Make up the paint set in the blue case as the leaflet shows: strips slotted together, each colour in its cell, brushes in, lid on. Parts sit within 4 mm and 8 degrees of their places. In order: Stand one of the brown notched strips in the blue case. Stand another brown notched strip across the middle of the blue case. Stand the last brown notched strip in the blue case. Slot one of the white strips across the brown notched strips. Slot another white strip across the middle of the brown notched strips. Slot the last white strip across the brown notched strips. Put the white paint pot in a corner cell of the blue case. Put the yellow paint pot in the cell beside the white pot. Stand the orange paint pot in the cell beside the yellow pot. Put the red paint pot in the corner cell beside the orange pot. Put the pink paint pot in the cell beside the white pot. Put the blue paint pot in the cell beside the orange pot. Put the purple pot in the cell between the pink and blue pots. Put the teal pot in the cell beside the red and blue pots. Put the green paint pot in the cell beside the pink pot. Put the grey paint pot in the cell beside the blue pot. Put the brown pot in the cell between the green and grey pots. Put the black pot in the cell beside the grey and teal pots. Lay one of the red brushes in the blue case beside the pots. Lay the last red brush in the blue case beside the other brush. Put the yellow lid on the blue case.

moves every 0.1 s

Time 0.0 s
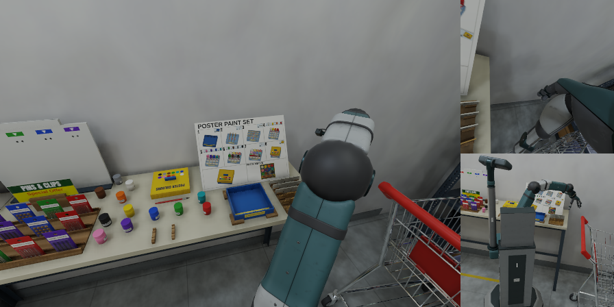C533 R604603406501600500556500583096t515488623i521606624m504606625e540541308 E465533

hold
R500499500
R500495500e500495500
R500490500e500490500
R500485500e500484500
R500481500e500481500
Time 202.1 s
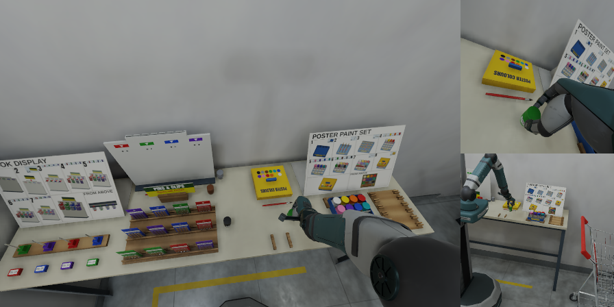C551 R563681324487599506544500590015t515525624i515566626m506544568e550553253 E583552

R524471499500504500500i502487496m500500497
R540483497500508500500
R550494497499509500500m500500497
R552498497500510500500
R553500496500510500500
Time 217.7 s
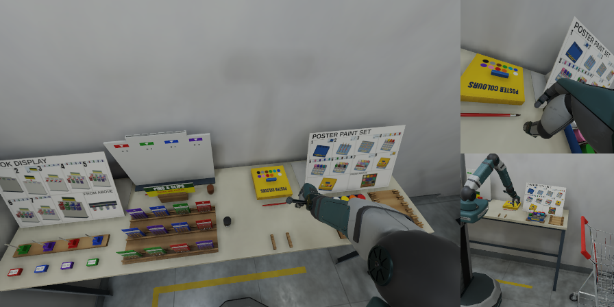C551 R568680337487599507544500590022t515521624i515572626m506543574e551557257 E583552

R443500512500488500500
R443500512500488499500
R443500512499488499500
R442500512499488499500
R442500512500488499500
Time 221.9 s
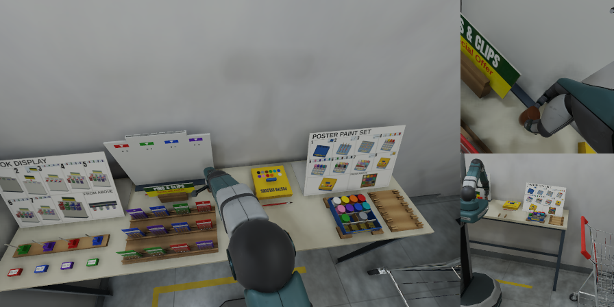C551 R478682357495600499477500597015t515525624i515566626m507543568e511573265 E583552

R529468494500505501500i502486496m500500497
R544481490500508501500
R553490488499509501500m500500497
R555494488499509500500
R555495488499509500500
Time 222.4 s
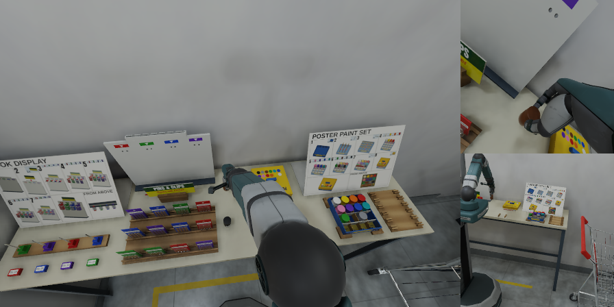C551 R499672352494600499490500599015t515525624i516566626m507543564e521560260 E583552

R556495488500510500500m500501499
R556494487500510500500
R556494487500510500500
R556495488499510500500
R557495488499510500500
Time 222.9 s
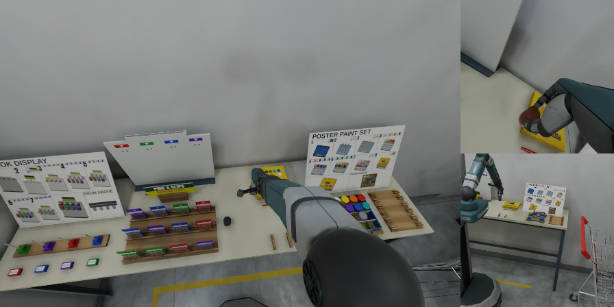C551 R526669345493600501507500600015t515525624i516566626m507544564e533553255 E583552

R557496488500510499500
R557497487500510499500
R556498487500510499500
R556499487499510499500
R557501488499510499500
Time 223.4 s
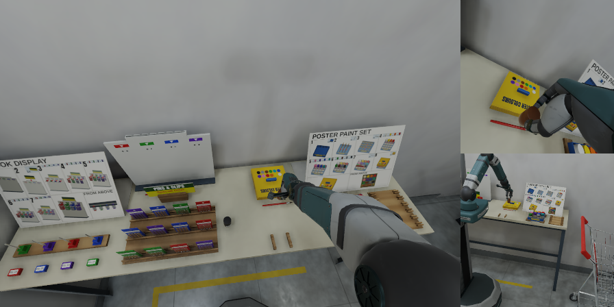C551 R554668339494600502525500597015t515525624i516566626m507544564e544550251 E583552

R557503487500510499500
R557505487500510499500
R556505486500510499500
R556506487500510499500
R556505487500510499500
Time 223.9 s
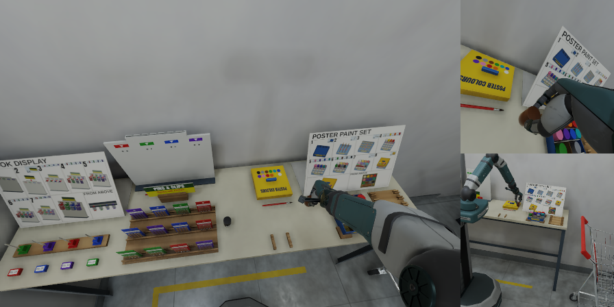C551 R582670332495600502542500591015t515525624i516566626m507544564e556551250 E583552

R557505487500510499500
R556505486499510500500
R556506486500510500500
R556505487500510500500
R553505487500509499500
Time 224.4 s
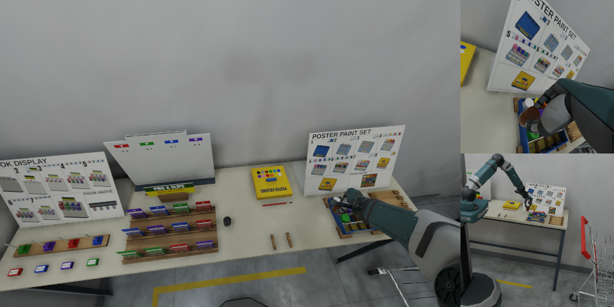C551 R610673326496600502558501582015t515525624i516566626m507544564e568556248 E583552

R548504488500508499500
R537503490500506500500
R526502493500505500500
R514501495
R506500498
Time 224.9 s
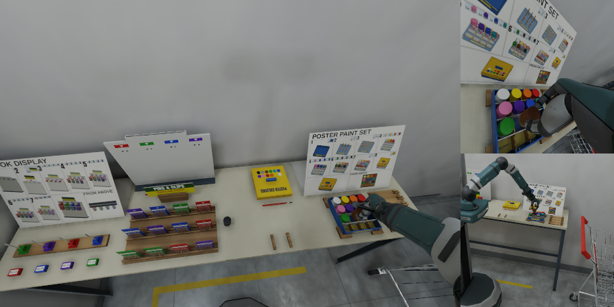C551 R627675322496600503566501575015t515525624i516566626m507544564e575560247 E583552

hold
hold
R500509499
R500519499
R500526500
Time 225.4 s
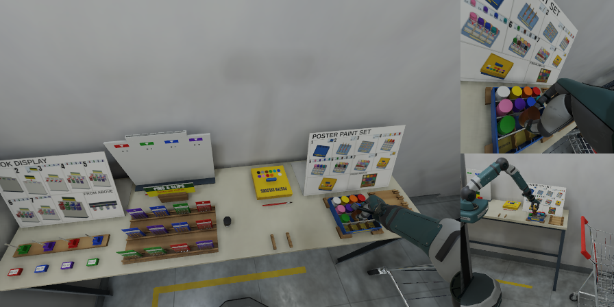C551 R627679322496600503566501575015t515525624i516566626m507544564e576562248 E583552

R501525501
R500522500
R500516500
R500509499
hold
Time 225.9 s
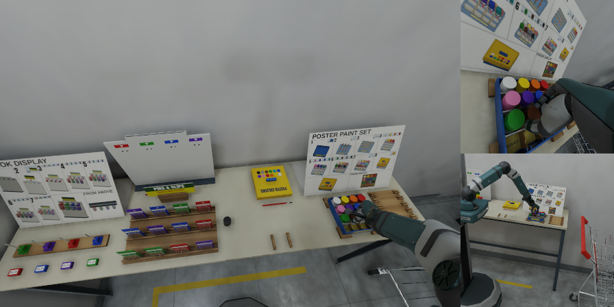C551 R627689322496600503566501575015t515525624i516566626m507544564e579568251 E583552

hold
hold
Rt501510498i501490498m500501499
Rt500504499i500497499m500500499
Rt500499500i500501500m500499500
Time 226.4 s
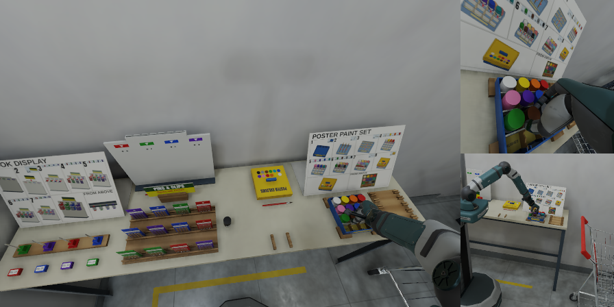C551 R627689322496600503566500575016t515525624i515567626m507545563e579568251 E583552

Rt500497500i500503500m500499501
Rt500495500i500504500
hold
Rt500499500i500503500m500500503
Rm500500506
R499498500m500500506
